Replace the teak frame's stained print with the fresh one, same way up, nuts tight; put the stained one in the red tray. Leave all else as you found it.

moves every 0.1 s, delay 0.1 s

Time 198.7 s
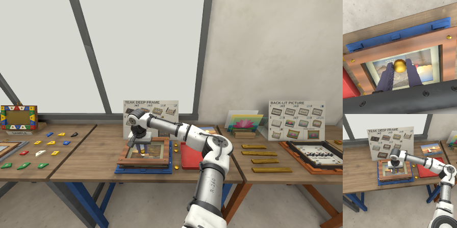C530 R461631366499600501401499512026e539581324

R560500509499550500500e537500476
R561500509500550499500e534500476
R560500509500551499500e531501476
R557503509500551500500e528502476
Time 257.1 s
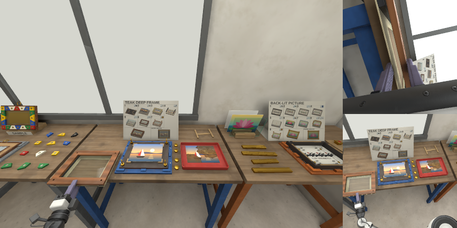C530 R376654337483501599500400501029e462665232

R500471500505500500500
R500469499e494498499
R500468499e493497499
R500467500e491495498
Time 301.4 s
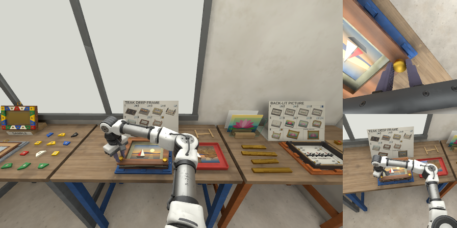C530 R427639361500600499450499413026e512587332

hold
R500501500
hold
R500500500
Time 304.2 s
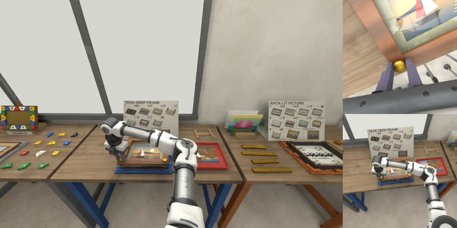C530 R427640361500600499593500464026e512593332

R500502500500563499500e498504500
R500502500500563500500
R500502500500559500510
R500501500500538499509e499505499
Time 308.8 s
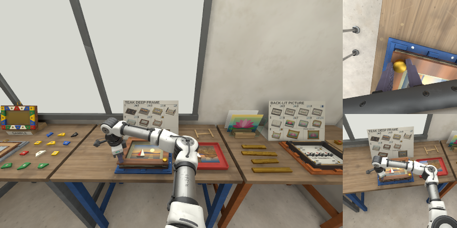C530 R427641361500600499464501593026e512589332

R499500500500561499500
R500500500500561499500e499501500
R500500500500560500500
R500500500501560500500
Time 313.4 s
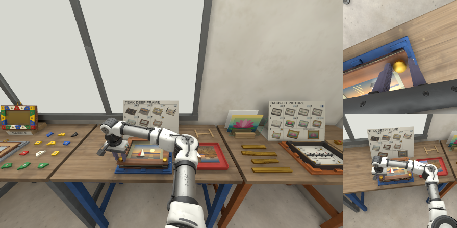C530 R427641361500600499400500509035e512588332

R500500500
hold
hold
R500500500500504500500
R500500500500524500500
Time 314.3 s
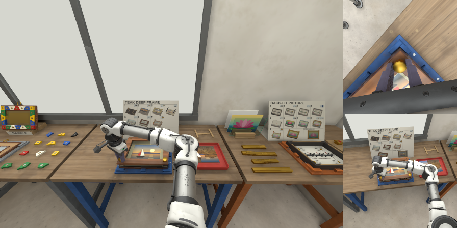C530 R427641361500600499422501562026e512588332

R500500500500560499500e499502500
R500500500500561499500
R500500500500561499500e499502500
R500500500500561500500
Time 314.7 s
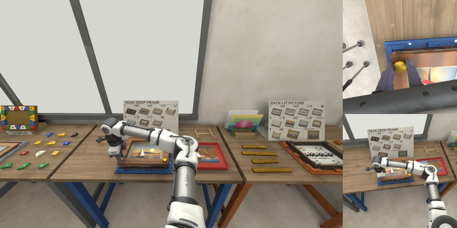C530 R427641361500600499496501600026e512589332

R500500500500560500500e500501500
R500500500500560499500
R500500500500560499500
R500500500500561499500e498504500
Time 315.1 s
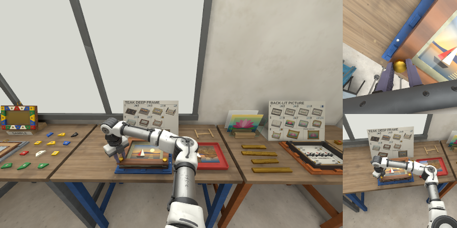C530 R427641361500600499580500561026e512591332

R500500500501561500500
R500500500501561500500e499503500
R500500500500560499500
R500500500500560499500e498503500
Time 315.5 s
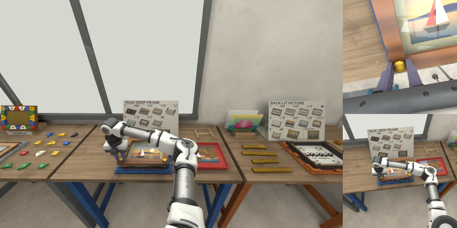C530 R427641361500600500599500490026e512593332

R500500500500561499500
R500500500500561500500e498505500
R500500500500560500500
R500500500500560499500e499506499
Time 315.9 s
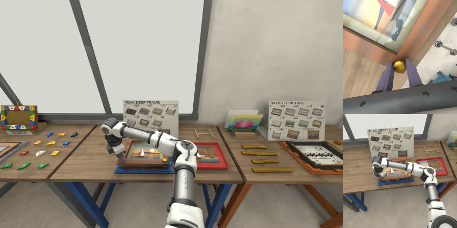C530 R427641361500600499549499413026e511595332

R500500500500557499510
R500500500500537500509e499502500
R500500500500514500500
hold
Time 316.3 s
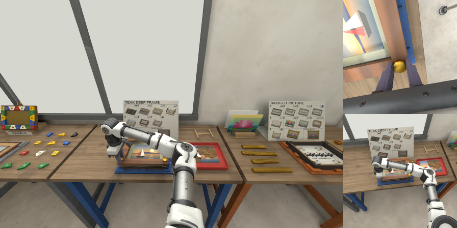C530 R427641361500600499497499400027e511597331

hold
hold
hold
R500500500500477500500
R500500500500453500500e500494501
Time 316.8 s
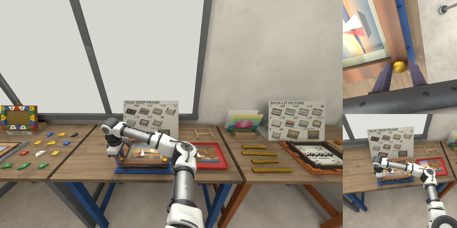C530 R427641361500600499499499400035e511597331

R500500500500441501500
R500500500500440501500e501493501
R500501500500440501500
R500500500500439500500e500493501
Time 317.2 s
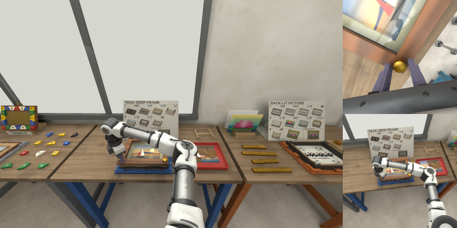C530 R427641361500600500573500431035e512595332

R500500500500439500500
R500499500500440500500e500493501
R500500500499440500500
R500500500499440500500e502493500
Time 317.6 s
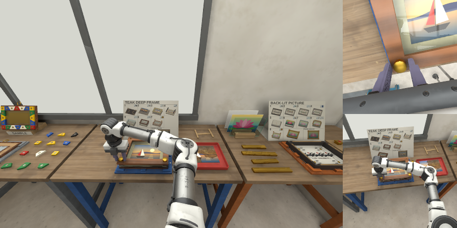C530 R427641361500600500600500510035e512592332

R500500500500439501500
R500500500500439501500
R500500500500440500500e501497500
R500500500500440500500
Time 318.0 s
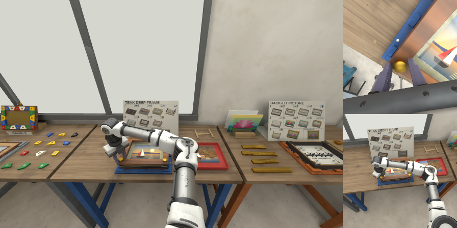C530 R427641361500600499557501582035e512591332

R500500500500440500500e502494500
R500500500500439501500
R500500501500439500500
R500500500500440500500e501495500
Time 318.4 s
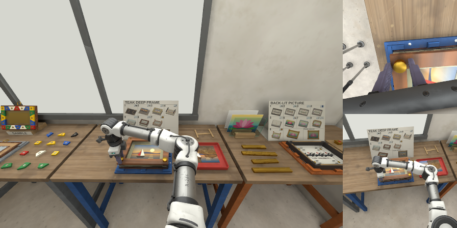C530 R427641361500600500476500597035e512589332

R500500500500440500500
R500499500500440501500
R500500500499439501500e501497500
R500500500500443500483
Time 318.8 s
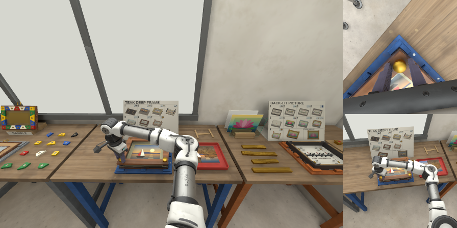C530 R427641361500600499407500535035e512588332

R500500500500463500500
hold
R500500500500498500500
hold
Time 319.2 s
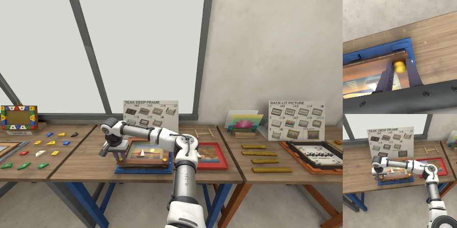C530 R427641361500600499400500504026e512587332

hold
R500500501500504500500
R500500501500524500500
R500500501500546500500e500501500
R500500501501559500500
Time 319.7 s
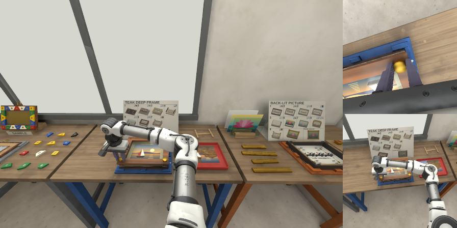C530 R427641361500600499403500525026e512588332

R500500500501562499500e499502500
R500500500500562499500e499502500
R500500500500561500500
R500500500500561500500e500501500
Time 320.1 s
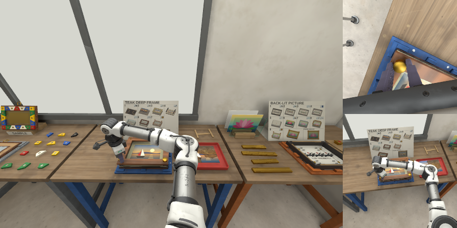C530 R427641361500600500446500584026e512589332

R500500500500561499500
R500500500500561499500
R500500500500561500500e499504500
R500500500500561500500
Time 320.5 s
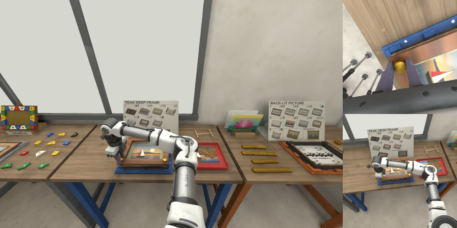C530 R427641361501600500529500596026e512590332

R500500500500561500500e500501500
R500500500500561500500
R500500500500561499500
R500500500500561499500e498504500
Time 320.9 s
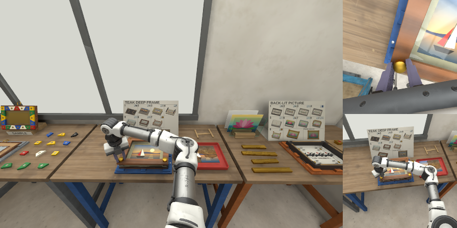C530 R427641361500600499592500540026e512591332

R500500500500561499500
R500500500500562499500e498503500
R500500500500562499500
R500500500500561499500e500505499
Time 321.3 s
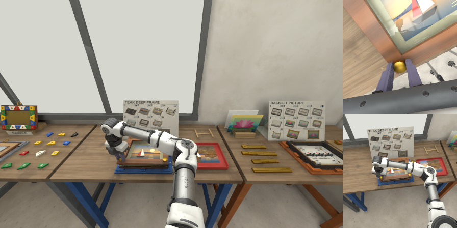C530 R427641361500600499590500456026e512593332

R500500500500557499500
R500500500500537499500
R500500500500516500500
hold
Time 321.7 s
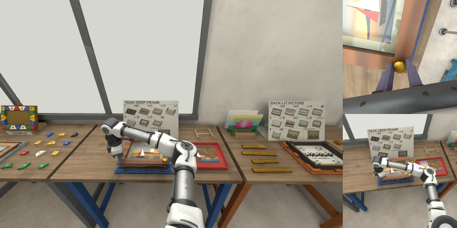C530 R427641361500600499537499407026e511596332

hold
R499500500500500500512
hold
hold
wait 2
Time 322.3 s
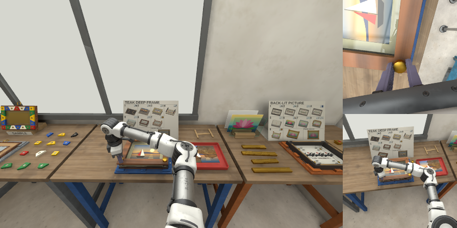C530 R427641361500600499535499406025e511596331

hold
R502498500500498500500
R508484503500485500500
R517471507500471500500e514480500
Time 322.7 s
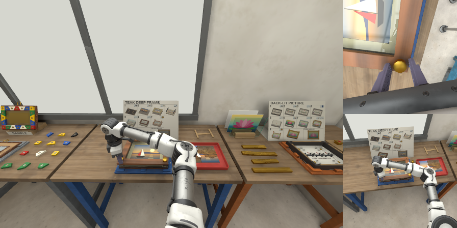C530 R427640361500600499537499407038e512595331

R533475513500464501503e527481497
R547488518500462501500
R555498522500462500500
R557500522500462500500
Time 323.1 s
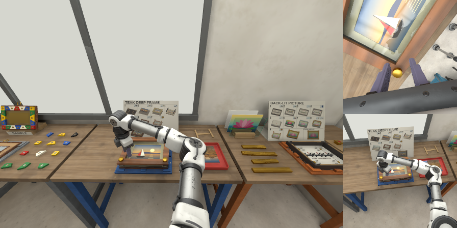C530 R442632367500600500578500437041e525590329

R557500522500462500500e536498487
R557500522500461500500e533495487
R557500523500461500500e531494486
R557501522500462500500
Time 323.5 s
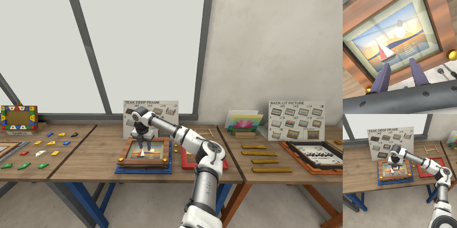C530 R462632375500600500598500480041e536589325

R558500522500462500500
R558500522500462499500
R557501522500461499500e519495488
R553504521500461500500e515494491
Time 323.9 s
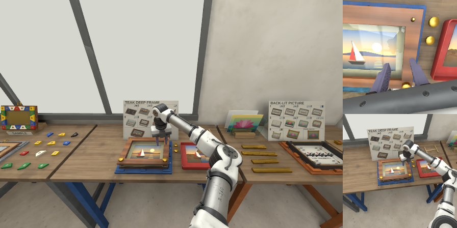C530 R486632384500600499594500533041e547589319

R544514517500462500500e512499492
R532526513500462500500
R518543506500466500500
R506551502501471500500
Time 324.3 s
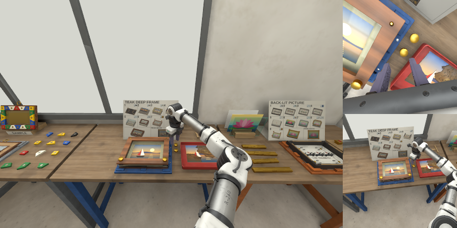C530 R504637391500600499564501577041e552588316

R500537500501483500500
hold
R500500500500499500500
hold
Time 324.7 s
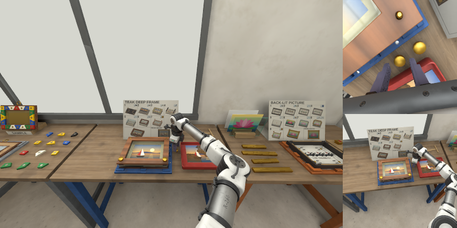C530 R506651392500600499541501591041e552596314

hold
R500505500500503500500e500499500
R499509499500506500500
R500512499
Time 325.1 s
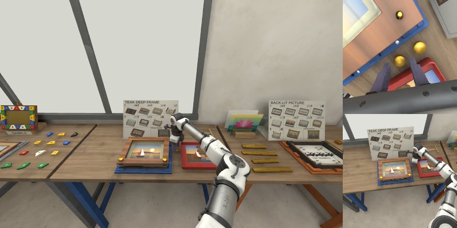C530 R506652392500600499542501591041e552596314

R500513500500502500500
R500510500
R500506500
R500503500
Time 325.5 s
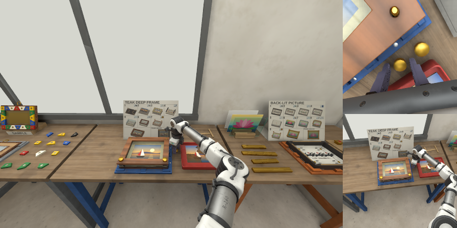C530 R506657392500600499546501589041e552598314

hold
hold
R500500500500500500480
hold
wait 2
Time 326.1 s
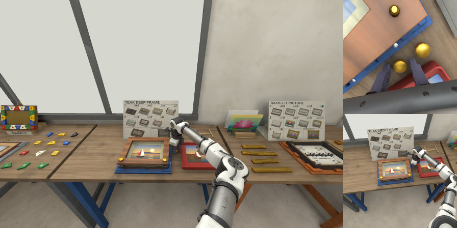C530 R506658392500600499546501589041e552599314

hold
hold
hold
hold
R500479500500498500500
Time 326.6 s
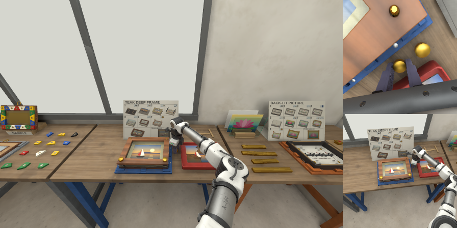C530 R506658392500600499546501589026e552599314

R500459500500495500500
R500447500500483500500e502472503
R498450500500471500500e500470504
R490455503500464500500e494472507
